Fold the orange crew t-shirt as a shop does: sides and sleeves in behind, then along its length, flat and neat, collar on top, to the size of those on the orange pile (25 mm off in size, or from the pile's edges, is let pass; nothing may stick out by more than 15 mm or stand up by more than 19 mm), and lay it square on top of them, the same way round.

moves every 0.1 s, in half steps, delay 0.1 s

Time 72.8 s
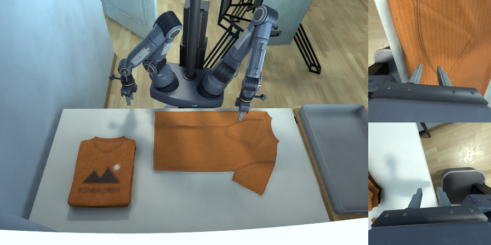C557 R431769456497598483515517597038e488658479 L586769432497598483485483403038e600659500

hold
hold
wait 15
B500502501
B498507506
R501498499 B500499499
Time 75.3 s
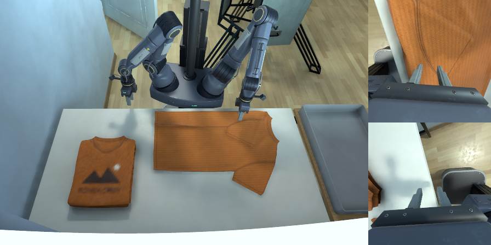C557 R431769456497599483515517597038e488658479 L586769432497598483485483403038e600659500

hold
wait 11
R517496488500498497500 L502496483500498497500
R535494475503498494500 L506494465500498494500
R543492464503496497500 L508492452501498496500
R546492461504496499503 L509492447503496500503
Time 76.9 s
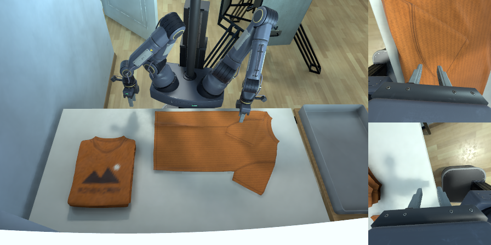C557 R436768452500599484515516598038e492659478 L587768428500599483486483402038e599658496

R550490457503496500500 L509492439503496500500
R553490451503496500504 L510492435503496500500
R553492445503496500500 L510492429503496500500
R553492442504496499500 L510494429503496500504
R551494435504494499500 L508494422503496500500
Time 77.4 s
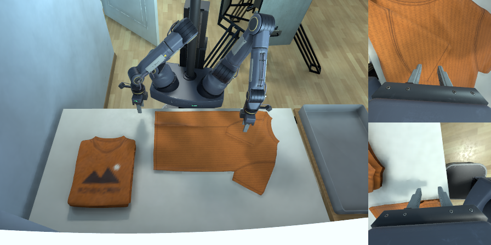C557 R449766440500599487511513599042e506665479 L590766411500599486489486402042e590655479

R548494433506494500500 L510496421504496501500
R542496427 L511496416504496501500
R537498424503496500503 L511498416503494500500
R530500420504494499500 L510498415503494500500
R527500415504494499500 L510498412503496500503
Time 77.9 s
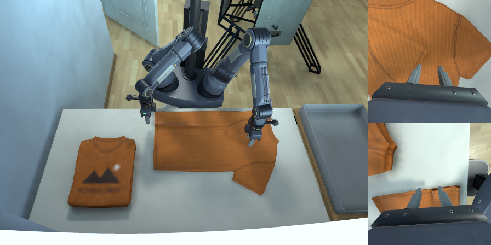C557 R461765421500600492506508599042e514673474 L593765389500600490494490401042e582658458

R524502412503494500500 L510500412504496501500
R524504409504494501500 L510502412504496501500e482544424
R522506405506494500500 L511504411506494500500
R519508408504496499500 L511506413504494499500
R517510408503496500500 L510510415506494500500
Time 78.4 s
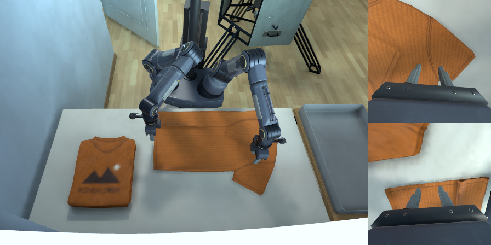C557 R467766397500600497501503600045e513682459 L596766366500600495498495400045e578669437

R514510411503496500500 L508512416504496501500
R512512415 L508514419503496500500
R510512421500498500500 L508514425503498500500
R507512426500498500500 L504514432
R504512435 L504516438500498500500
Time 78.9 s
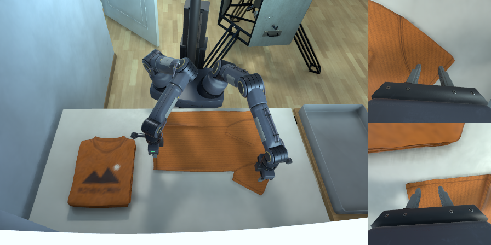C557 R471769375499600500499500600045e507692444 L598770346500600500501500400045e578688419

R503520442 L502520443
R502526449 L505524452
R501530456499500499500 L503528459
R501530465 L502530466
R500518480 L500520480
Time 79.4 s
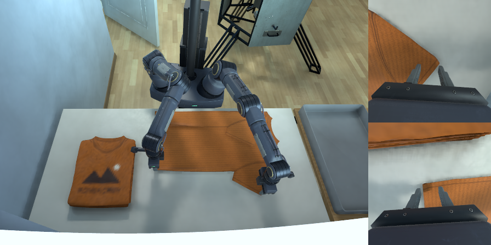C557 R472776361500600500498500600045e500703434 L599776333500600501502501400045e580711409

R498506493
hold
hold
R500510503 L503506500
R501520504 L506516500
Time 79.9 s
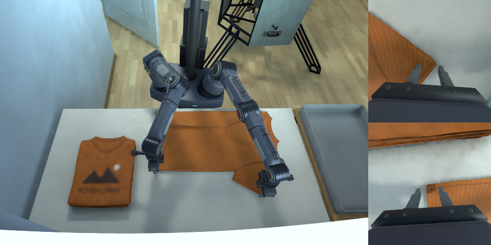C557 R472778359500600500498500600045e498705432 L599778331500600500502500400045e582720407

R501522504 L506520500
R501518504 L503518500
R500510503
R501504501500500500496 L499504501500500500496
R500504503 L500504503
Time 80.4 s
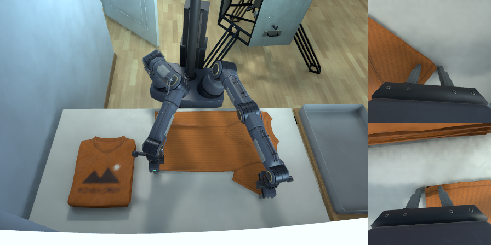C557 R472782360500600500498500600045e499707432 L600782331500600500502500400045e582722407

R500504506500500500492 L500502506500500500492
R500502506 L500502506
R499504507500500500495 L500504506500500500490
R499504507 L500502506
R499502507500500500495 L499502507500500500495
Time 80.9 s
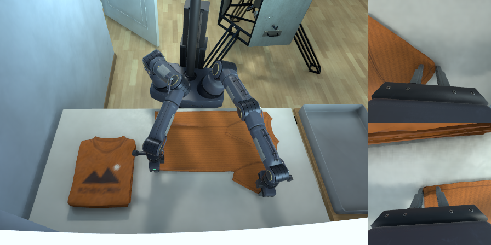C557 R473782361500600500498500600032e500706432 L600782332500600500502500400032e582718407

L499504507
R500504506500500500496 L500504506500500500495
R499504507 L500502506
R499504507500500500495 L500502506499500499496
R499504507 L499504507
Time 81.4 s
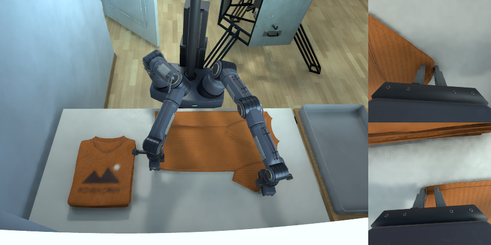C557 R472782363500600500498500600018e501705433 L600781333500600500502500400018e581714408

R499504507500500500496 L499504507500500500495
R500504508 L499502507
R500504508500500500493 L499504507500500500493
R500504508500500500493 L500504508500500500493
R500504508500500500495 L500502508
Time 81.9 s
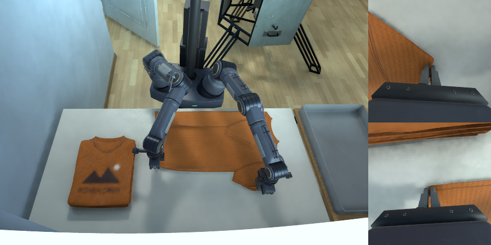C557 R472782364500600500498500600005e502704434 L600782335500600499502499400004e580709409

R499504507 L499504507
hold
hold
R499498501499500499500 L499488504500500500500
R500494503497500500500 L500474506497500500500
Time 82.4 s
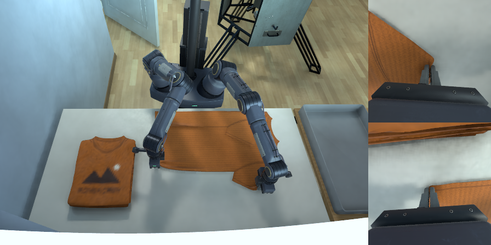C557 R472782365500600500498500600003e502704435 L600781336500600499502499400004e580707410

R500488503494500500500 L500462508
R500486503494500500500 L500458511496500499500
R499484504493500499500 L499454513494500500500e489452520
R499484504492500500500 L499452516494500500500
R499482507492500500500 L499450521494500500500
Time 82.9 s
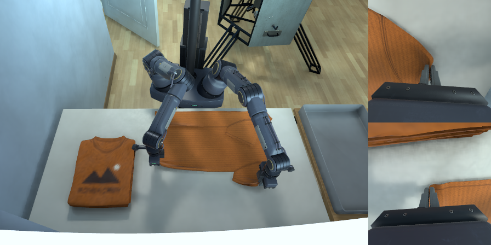C557 R472779366500600495498505600003e504701437 L600772338500600496502496400004e579698414

R499480507492500500500 L501446525493500499500
R500480508492500500500 L499444530492500500500
R499480510489500500500 L498444534492500500500
R499478513489500500500 L498442542492500500500
R499478516489500500500 L498440551492500500500
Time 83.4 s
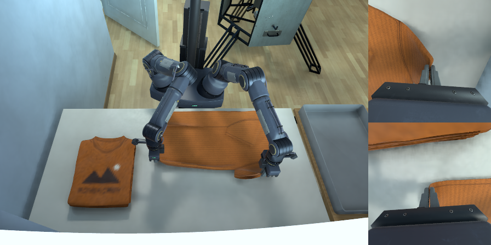C557 R472774368500599486498514599003e507695442 L600758346500599489502489401004e578683423

R499480518487500499500 L500444558492500500500
R499482521486500500500 L500448564490500499500
R499500499500500500500 L499502499500500500500
L500498503500500500500
L500498503
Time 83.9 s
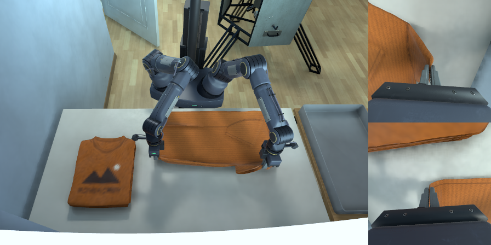C557 R472771370500598483498517598003e508692445 L600752351500599485502485401004e578673432

hold
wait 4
R499498501
R497498500 L497500497 B499500501
R491498495 L491500489 B497500503
R486498489500502500500 L483498481500502500500 B493500506
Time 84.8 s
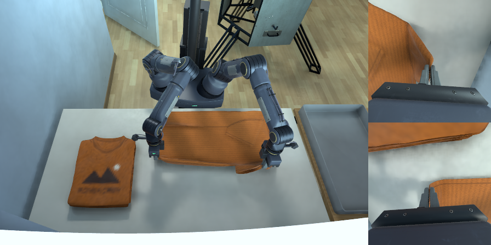C557 R472771369501598483498517598003e508692446 L600752351500599485503485401004e579673433

R480496489500504500500 L477494475500504500500 B489500508
R477496489497504500500 L475494474497504500500 B487500509
R477498489497504500500 L477498475497504500500 B489500509
R483500489 L480500478 B491500508
R490502493 L487500485 B495500505
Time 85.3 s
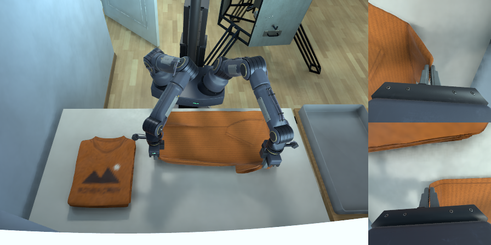C557 R472771370500598482498518598003e508693447 L600751351500599485502485401004e580677435

hold
hold
hold
R497498503
hold
